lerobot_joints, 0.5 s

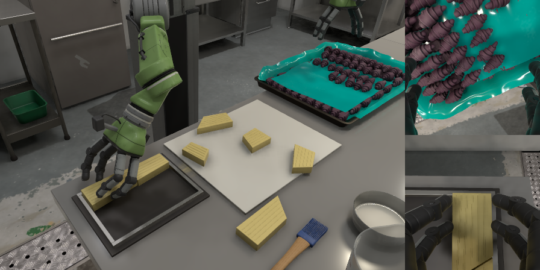R joints 33 -1 45 45 120 80 -47, 457 -606 44, 0 -67 -74, -100 1 0, 46, tips 18 -31 146, 18 31 146, -18 31 146, -18 -32 147. L joints 23 -17 60 75 116 156 150, 443 338 137, 4 -3 -100, -52 -86 0, 126, tips 18 74 147, 18 -74 147, -18 -74 147, -18 74 147. Torso joints 806. Base. Camera 968 -788 546, -59 54 -60, 67 74 1
{"right_j1.pos": 33.0, "right_j2.pos": -1.4, "right_j3.pos": 45.0, "right_j4.pos": 44.9, "right_j5.pos": 120.2, "right_j6.pos": 79.6, "right_j7.pos": -46.9, "right_grip.pos": 36, "right_thumb_x.pos": 18.3, "right_thumb_y.pos": -31.0, "right_thumb_z.pos": 146.4, "right_index_x.pos": 18.4, "right_index_y.pos": 30.6, "right_index_z.pos": 146.2, "right_middle_x.pos": -18.4, "right_middle_y.pos": 30.7, "right_middle_z.pos": 146.4, "right_ring_x.pos": -18.4, "right_ring_y.pos": -32.2, "right_ring_z.pos": 146.6, "left_j1.pos": 23.2, "left_j2.pos": -17.5, "left_j3.pos": 59.6, "left_j4.pos": 75.3, "left_j5.pos": 116.2, "left_j6.pos": 155.6, "left_j7.pos": 150.3, "left_grip.pos": 100, "left_thumb_x.pos": 18.4, "left_thumb_y.pos": 74.0, "left_thumb_z.pos": 146.6, "left_index_x.pos": 18.4, "left_index_y.pos": -74.1, "left_index_z.pos": 146.5, "left_middle_x.pos": -18.4, "left_middle_y.pos": -74.1, "left_middle_z.pos": 146.5, "left_ring_x.pos": -18.4, "left_ring_y.pos": 74.1, "left_ring_z.pos": 146.5, "t1.pos": 806.1, "forward.pos": 0.0, "left.pos": 0.0, "turn_left.pos": 0.0}

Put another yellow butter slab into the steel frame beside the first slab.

{"right_j1.pos": 33.0, "right_j2.pos": -1.3, "right_j3.pos": 45.2, "right_j4.pos": 44.8, "right_j5.pos": 120.1, "right_j6.pos": 79.8, "right_j7.pos": -47.1, "right_grip.pos": 61, "right_thumb_x.pos": 18.3, "right_thumb_y.pos": -47.0, "right_thumb_z.pos": 146.3, "right_index_x.pos": 18.4, "right_index_y.pos": 46.6, "right_index_z.pos": 146.2, "right_middle_x.pos": -18.4, "right_middle_y.pos": 40.6, "right_middle_z.pos": 146.1, "right_ring_x.pos": -18.4, "right_ring_y.pos": -38.5, "right_ring_z.pos": 145.5, "left_j1.pos": 23.2, "left_j2.pos": -17.5, "left_j3.pos": 59.6, "left_j4.pos": 75.3, "left_j5.pos": 116.2, "left_j6.pos": 155.6, "left_j7.pos": 150.3, "left_grip.pos": 100, "left_thumb_x.pos": 18.4, "left_thumb_y.pos": 74.0, "left_thumb_z.pos": 146.6, "left_index_x.pos": 18.4, "left_index_y.pos": -74.1, "left_index_z.pos": 146.5, "left_middle_x.pos": -18.4, "left_middle_y.pos": -74.1, "left_middle_z.pos": 146.5, "left_ring_x.pos": -18.4, "left_ring_y.pos": 74.1, "left_ring_z.pos": 146.5, "t1.pos": 806.2, "forward.pos": 0.0, "left.pos": 0.0, "turn_left.pos": 0.0}
